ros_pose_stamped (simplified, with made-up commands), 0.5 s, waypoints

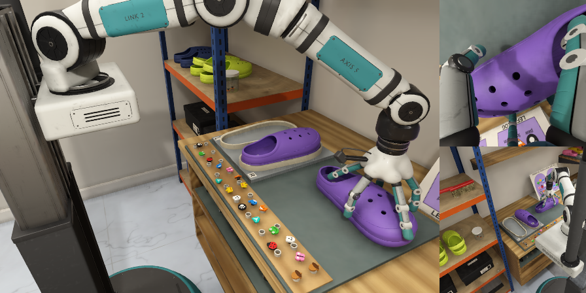R 632 -402 57, 0 2 -100, 100 -2 0, 147, tips 0 -82 147, 113 -37 129, 47 66 147, -48 65 147, -113 -36 129. Base. Camera 84 -767 541, 34 80 -49, 91 -41 -5
pose: {position: {x: 0.6324, y: -0.4025, z: 0.0569}, orientation: {x: -0.714, y: -0.700, z: -0.005, w: 0.007}}
gripper: {position: 0.1466}
thumb: {thumb_x: 0.0000, thumb_y: -0.0817, thumb_z: 0.1467}
index: {index_x: 0.1125, index_y: -0.0366, index_z: 0.1291}
middle: {middle_x: 0.0474, middle_y: 0.0661, middle_z: 0.1471}
ring: {ring_x: -0.0477, ring_y: 0.0653, ring_z: 0.1470}
little: {little_x: -0.1129, little_y: -0.0363, little_z: 0.1292}
base: {forward: 0.0000, left: 0.0000, turn_left: 0.000}

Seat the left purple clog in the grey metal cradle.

pose: {position: {x: 0.6321, y: -0.4020, z: 0.0532}, orientation: {x: -0.716, y: -0.698, z: -0.008, w: 0.006}}
gripper: {position: 0.1399}
thumb: {thumb_x: 0.0000, thumb_y: -0.0767, thumb_z: 0.1467}
index: {index_x: 0.1124, index_y: -0.0367, index_z: 0.1293}
middle: {middle_x: 0.0454, middle_y: 0.0621, middle_z: 0.1471}
ring: {ring_x: -0.0447, ring_y: 0.0623, ring_z: 0.1470}
little: {little_x: -0.1130, little_y: -0.0362, little_z: 0.1296}
base: {forward: 0.0001, left: 0.0001, turn_left: 0.001}
